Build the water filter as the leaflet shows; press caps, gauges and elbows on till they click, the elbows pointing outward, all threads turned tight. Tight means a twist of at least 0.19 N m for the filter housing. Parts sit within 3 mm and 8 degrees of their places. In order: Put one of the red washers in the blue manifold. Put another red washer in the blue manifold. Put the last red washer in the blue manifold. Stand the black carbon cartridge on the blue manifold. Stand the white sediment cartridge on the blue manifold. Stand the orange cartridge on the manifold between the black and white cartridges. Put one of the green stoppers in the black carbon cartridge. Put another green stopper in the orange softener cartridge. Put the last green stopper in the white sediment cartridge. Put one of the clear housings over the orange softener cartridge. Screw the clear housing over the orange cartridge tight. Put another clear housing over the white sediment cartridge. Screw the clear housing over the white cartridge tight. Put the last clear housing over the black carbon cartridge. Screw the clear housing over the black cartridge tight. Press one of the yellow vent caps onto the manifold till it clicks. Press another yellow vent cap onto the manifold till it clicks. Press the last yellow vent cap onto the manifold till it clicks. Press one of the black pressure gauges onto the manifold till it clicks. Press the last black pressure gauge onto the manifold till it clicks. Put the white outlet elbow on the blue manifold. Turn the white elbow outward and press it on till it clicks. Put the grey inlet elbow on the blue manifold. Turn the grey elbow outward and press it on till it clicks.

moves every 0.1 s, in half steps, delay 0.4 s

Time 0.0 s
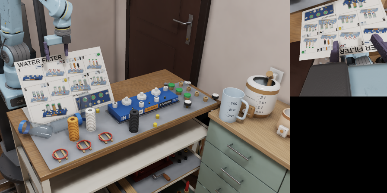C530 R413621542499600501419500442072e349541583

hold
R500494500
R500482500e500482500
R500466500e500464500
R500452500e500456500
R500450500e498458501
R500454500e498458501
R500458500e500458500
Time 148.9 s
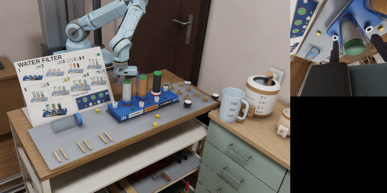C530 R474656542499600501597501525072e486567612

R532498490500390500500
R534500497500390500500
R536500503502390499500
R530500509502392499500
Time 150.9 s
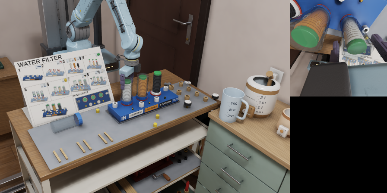C530 R485656552500600501474501403072e446544592

R475500478502392499500e457508469
R479500473502392499500
R485500471500396500500
R497500473500414500500
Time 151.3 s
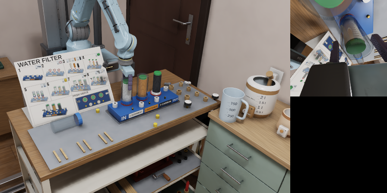C530 R478656551499600501554501416072e436544587

R507500478500434500482
R509500489500462500500
R505500497500488500500
hold
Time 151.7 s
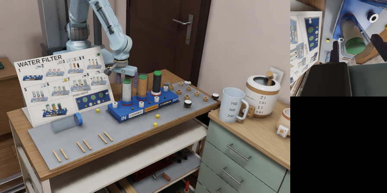C530 R474656546499600501598501480072e429547580

R500500500500500500493
hold
hold
R500500500502500499504
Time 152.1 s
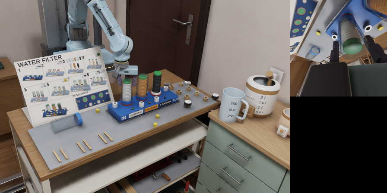C530 R475656544499600501600501504057e428548578

R501500502500504500500
R502500506500524500500
R503500512500548500500
R505500518500576500500
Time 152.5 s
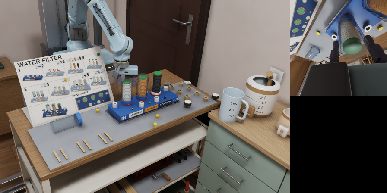C530 R475656544499600501600501504057e428548578

R510502522500598500500
R516502523500610500500
R521502520500612500500
R526502517500612500500
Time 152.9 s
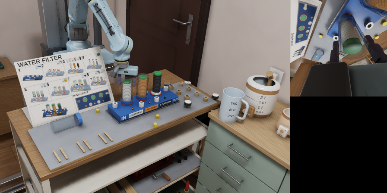C530 R475656545499600501598501479057e431547581

R528502510500612500500
R531502503500610500500
R531502499500608500500
R530502492501608502500
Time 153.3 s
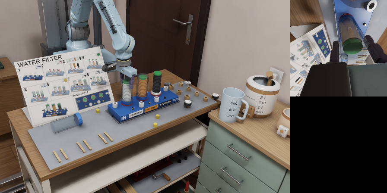C530 R478656550499600501551501414057e439544588

R530502487501610502500
R527502482501610502500
R522502478501608502500
R515502473501610502500
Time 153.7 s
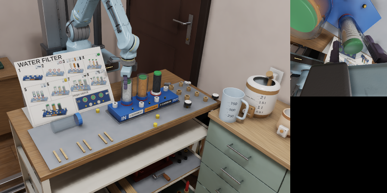C530 R484656551500600501470501405057e449545593

R512502471501610502500e546522515
R506502469501610502500
R499502469501610502500
R493502471501612502500
